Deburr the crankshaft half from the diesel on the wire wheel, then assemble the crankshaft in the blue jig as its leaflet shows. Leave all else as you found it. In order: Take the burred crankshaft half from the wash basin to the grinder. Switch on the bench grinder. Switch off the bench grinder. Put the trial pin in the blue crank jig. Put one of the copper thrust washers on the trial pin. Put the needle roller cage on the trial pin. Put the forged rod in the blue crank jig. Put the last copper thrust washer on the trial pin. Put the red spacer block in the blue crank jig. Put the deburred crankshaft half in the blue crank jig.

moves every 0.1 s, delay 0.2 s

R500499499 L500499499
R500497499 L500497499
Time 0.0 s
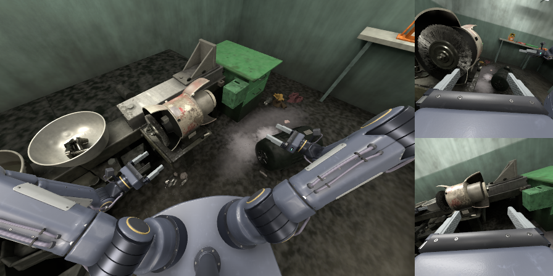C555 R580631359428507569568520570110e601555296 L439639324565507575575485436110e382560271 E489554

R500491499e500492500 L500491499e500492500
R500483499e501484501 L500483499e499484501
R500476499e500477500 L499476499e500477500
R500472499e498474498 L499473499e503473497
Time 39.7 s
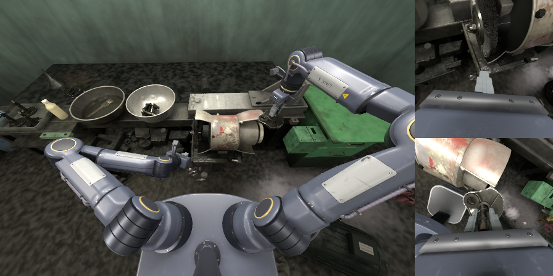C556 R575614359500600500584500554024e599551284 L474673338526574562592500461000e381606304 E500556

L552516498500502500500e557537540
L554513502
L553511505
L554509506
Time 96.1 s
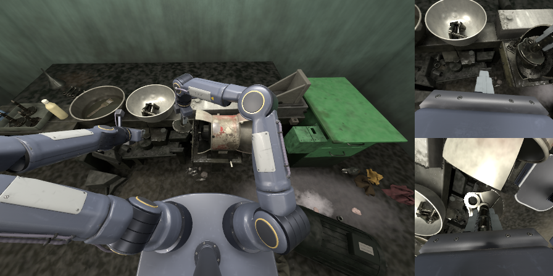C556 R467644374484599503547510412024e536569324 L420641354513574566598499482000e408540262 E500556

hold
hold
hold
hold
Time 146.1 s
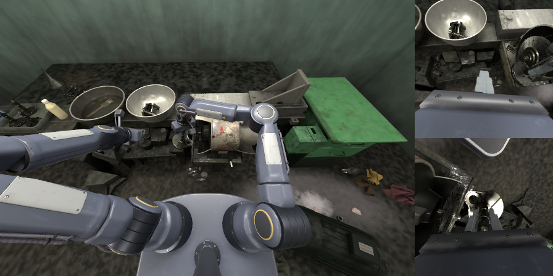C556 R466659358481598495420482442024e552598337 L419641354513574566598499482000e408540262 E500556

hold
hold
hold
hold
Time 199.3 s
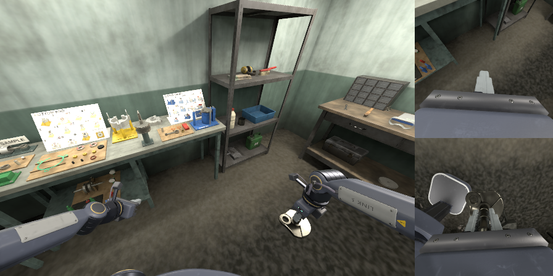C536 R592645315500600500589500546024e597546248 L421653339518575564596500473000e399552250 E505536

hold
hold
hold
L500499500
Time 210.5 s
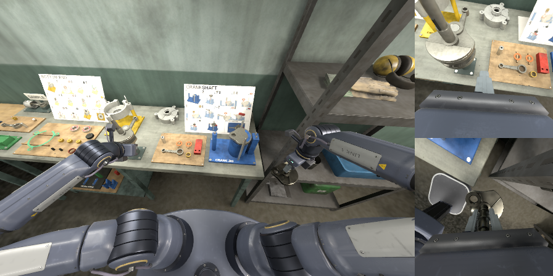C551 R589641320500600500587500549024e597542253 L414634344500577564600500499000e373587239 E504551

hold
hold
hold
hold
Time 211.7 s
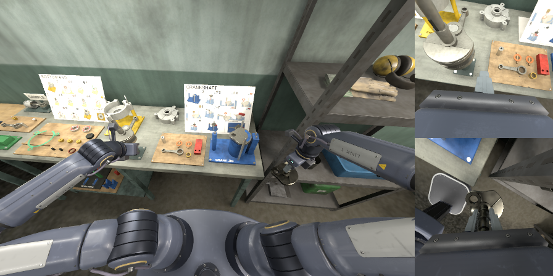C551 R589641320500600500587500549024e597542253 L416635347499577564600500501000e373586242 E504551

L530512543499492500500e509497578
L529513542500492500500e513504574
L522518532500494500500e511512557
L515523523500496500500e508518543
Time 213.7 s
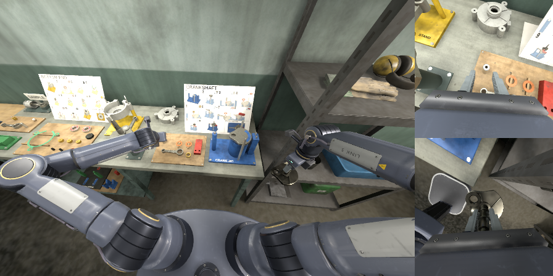C551 R589641320500600500587500549024e597542252 L431652373490578562599500516039e377590289 E504551

L502523518
L500523514
L498519510e501518509
L498515507e500516506
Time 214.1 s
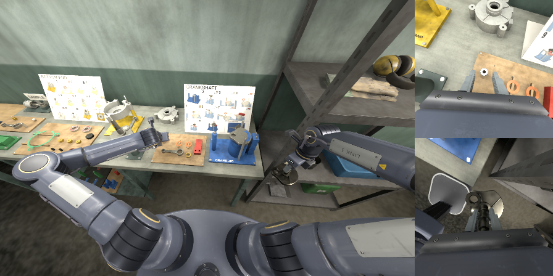C551 R589641320500600500587500549024e597542252 L432659378489578562599500517039e378595294 E504551

L498508503
hold
L500499500
L500499499500500499475
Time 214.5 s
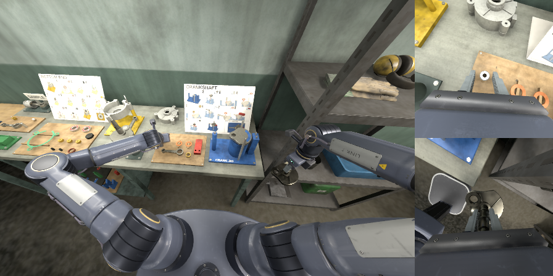C551 R589641320500600500587500549024e597542252 L432664381489578562599500517039e379600297 E504551

hold
hold
hold
hold
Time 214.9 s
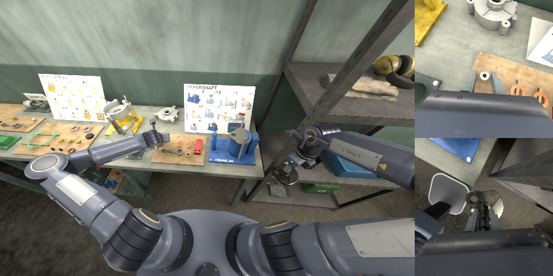C551 R589641320500600500587500549024e597542252 L432665381490578562599500517025e379600296 E504551

hold
L500499499500500500493
L500499499500500500504
hold
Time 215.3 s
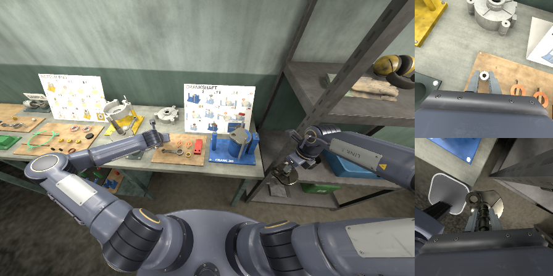C551 R589641320500600500587500549024e597542252 L432664381490578562599500517020e379600296 E504551

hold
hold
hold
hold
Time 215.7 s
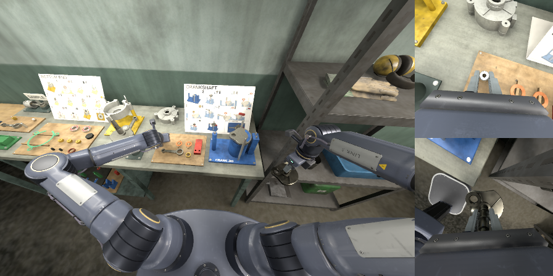C551 R589641320500600500587500549024e597542252 L432664381490578562599500517020e379600297 E504551

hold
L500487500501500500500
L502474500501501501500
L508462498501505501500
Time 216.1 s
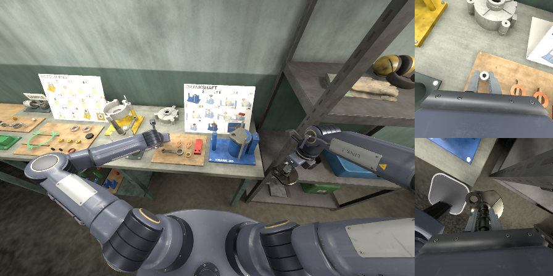C551 R589641320500600500587500549024e597542252 L432664381490578562599500517020e379600297 E504551

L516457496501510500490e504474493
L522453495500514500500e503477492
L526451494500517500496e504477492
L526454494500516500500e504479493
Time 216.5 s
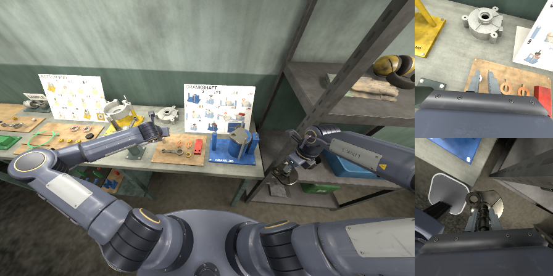C551 R589641320500600500587500549024e597542252 L435651381493577563599500510017e380591294 E504551

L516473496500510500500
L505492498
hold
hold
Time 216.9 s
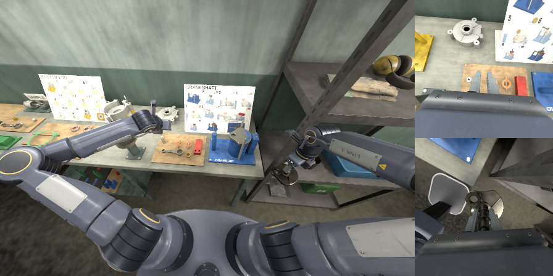C551 R589641320500600500587500549024e597542253 L444635379506577563599501490013e381583292 E504551

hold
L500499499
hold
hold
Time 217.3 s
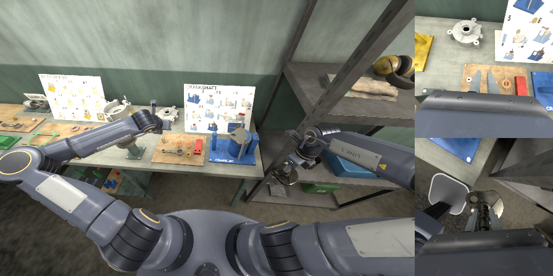C551 R589641320500600500587500549024e597542252 L444635379506577563599500490013e381583292 E504551

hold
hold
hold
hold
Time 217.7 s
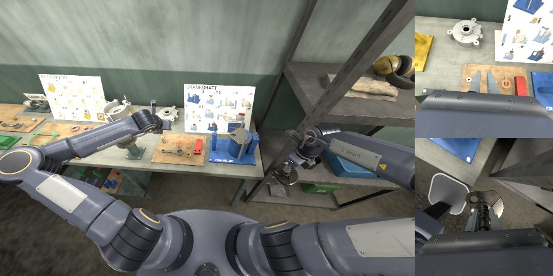C551 R589641320500600500587500549024e597542252 L444635379506577563600500490013e381583292 E504551

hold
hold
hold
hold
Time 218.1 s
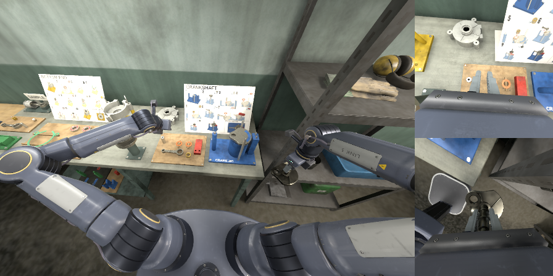C551 R589641320500600500587500549024e597542252 L444635379506577563600500490013e381583292 E504551

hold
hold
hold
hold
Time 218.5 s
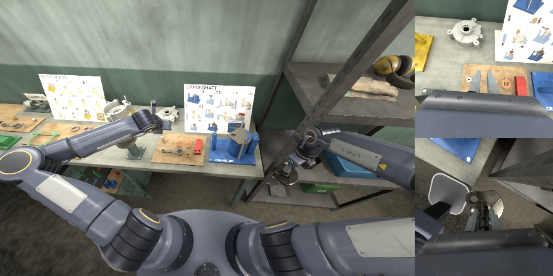C551 R589641320500600500587500549024e597542252 L444635379506577563600500490013e381583292 E504551

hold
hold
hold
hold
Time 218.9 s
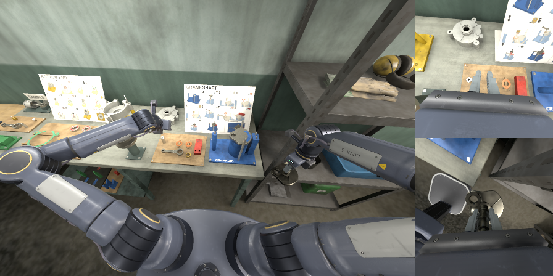C551 R589641320500600500587500549024e597542252 L444635379506577563600500490013e381583292 E504551

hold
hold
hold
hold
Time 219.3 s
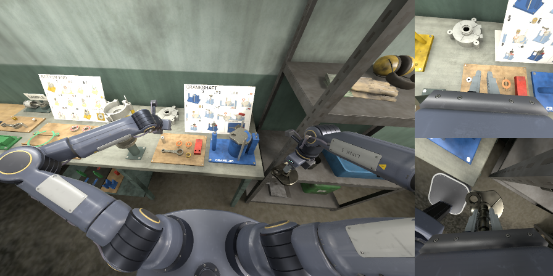C551 R589641320500600500587500549024e597542252 L444635379506577563600500490013e381583292 E504551

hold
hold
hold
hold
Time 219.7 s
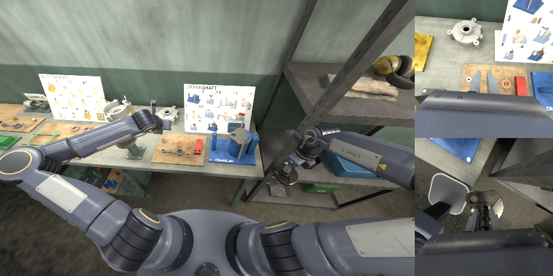C551 R589641320500600500587500549024e597542252 L444635379506577563600500490013e381583292 E504551

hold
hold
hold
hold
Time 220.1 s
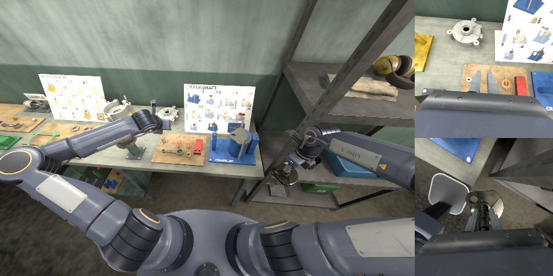C551 R589641320500600500587500549024e597542252 L444635379506577563600500490013e381583292 E504551

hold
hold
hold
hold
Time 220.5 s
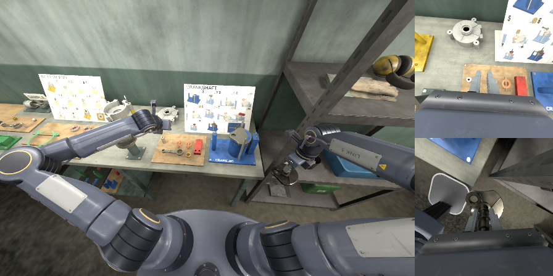C551 R589641320500600500587500549024e597542252 L444635379506577563600500490013e381583292 E504551

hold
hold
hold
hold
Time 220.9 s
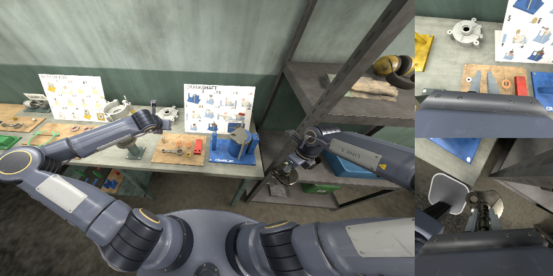C551 R589641320500600500587500549024e597542252 L444635379506577563600500490013e381583292 E504551

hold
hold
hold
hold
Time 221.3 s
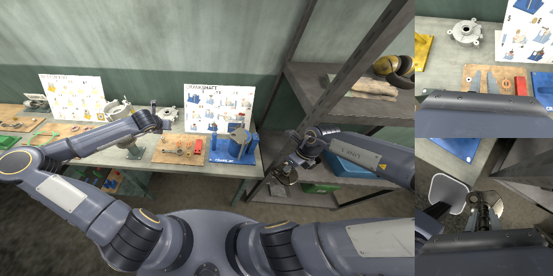C551 R589641320500600500587500549024e597542252 L444635379506577563600500490013e381583292 E504551

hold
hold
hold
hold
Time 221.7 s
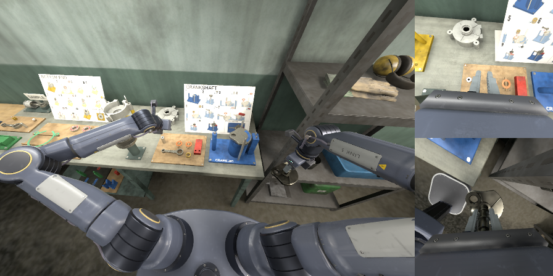C551 R589641320500600500587500549024e597542252 L444635379506577563600500490013e381583292 E504551

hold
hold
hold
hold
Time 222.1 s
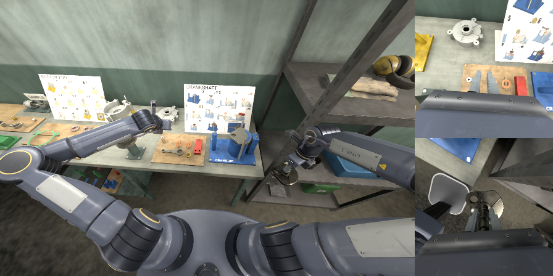C551 R589641320500600500587500549024e597542252 L444635379506577563600500490013e381583292 E504551

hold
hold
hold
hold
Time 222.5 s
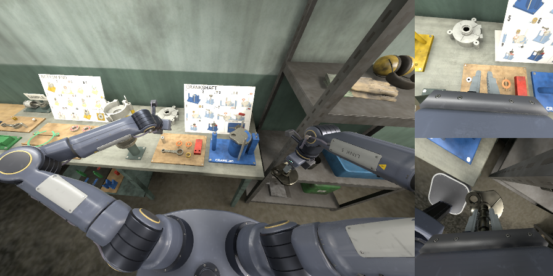C551 R589641320500600500587500549024e597542252 L444635379506577563600500490013e381583292 E504551

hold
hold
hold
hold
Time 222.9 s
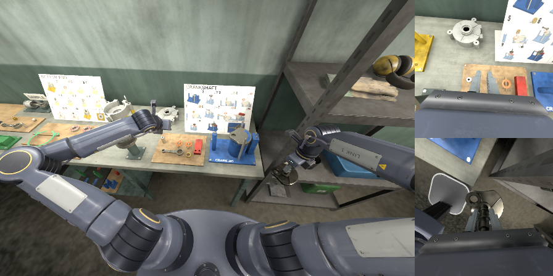C551 R589641320500600500587500549024e597542252 L444635379506577563600500490013e381583292 E504551

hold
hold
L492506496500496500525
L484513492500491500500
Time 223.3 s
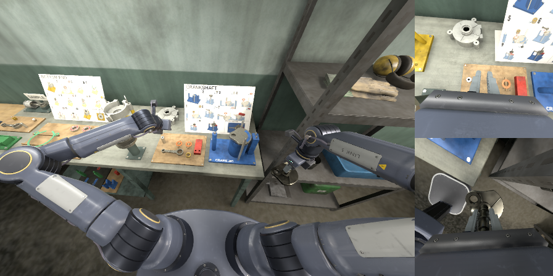C551 R589641320500600500587500549024e597542252 L444635379506577563600500490013e381583292 E504551

L476520489500486500500
L474524488500484500500
L479529492500487500500e494513500
L485531496500491500500e495520505
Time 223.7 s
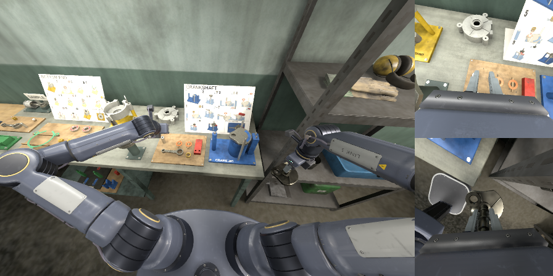C551 R589641320500600500587500549024e597542252 L438641376497577563600500504029e380583290 E504551

L493528500
L497522501
L500511501
L500503499
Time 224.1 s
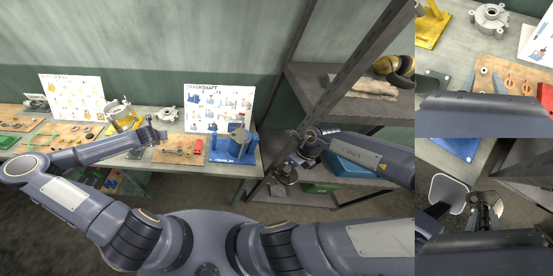C551 R589641320500600500587500549024e597542252 L432653375490577563599500515038e378589290 E504551

hold
hold
hold
hold
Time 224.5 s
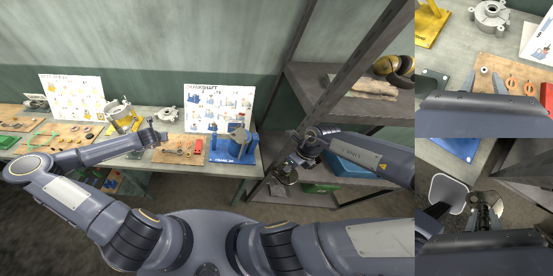C551 R589641320500600500587500549024e597542252 L432655375490577563599500515038e378591291 E504551

hold
hold
L499507504
L499515509500499500500
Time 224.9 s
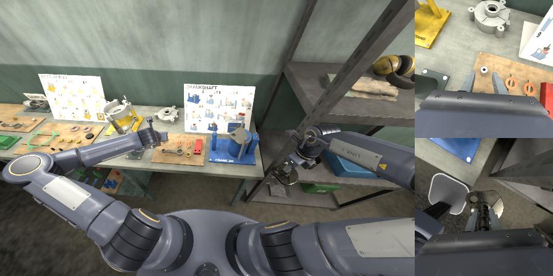C551 R589641320500600500587500549024e597542252 L432655375490577562599500515038e378591291 E504551

L499519511
L498516509
L498513507501500499500
L498511505
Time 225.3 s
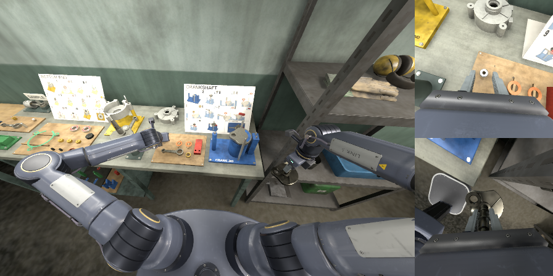C551 R589641320500600500587500549024e597542252 L432661379490578562599500516038e379595295 E504551

L499506502
hold
hold
L500499499500500500461
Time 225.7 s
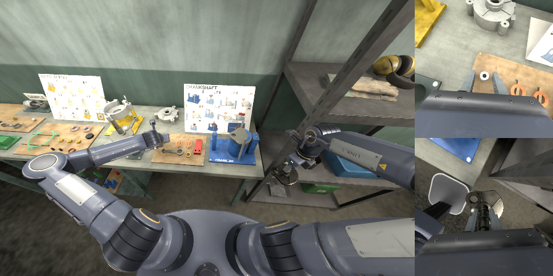C551 R589641320500600500587500549024e597542252 L432665381491577563599499516038e379599296 E504551

hold
hold
hold
hold
